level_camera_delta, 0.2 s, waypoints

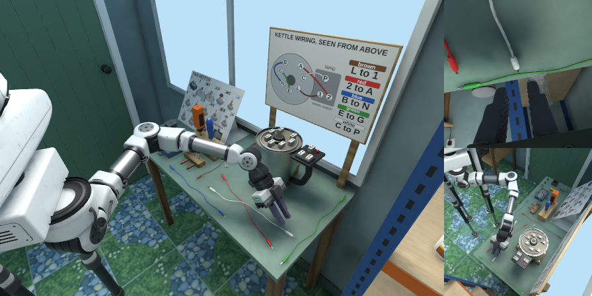R 168 661 488, 46 75 -47, 71 0 70, 22. Base. Camera 726, -3 60 80, 100 5 0

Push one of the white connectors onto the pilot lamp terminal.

R506514494499500499500
